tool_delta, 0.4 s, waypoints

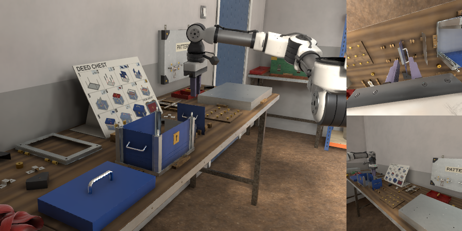R 92 269 1244, 3 100 7, -48 8 -87, 26. Base. Camera 445, 1 28 96, 100 -2 0

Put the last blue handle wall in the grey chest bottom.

R489493554501500500500 B500500500
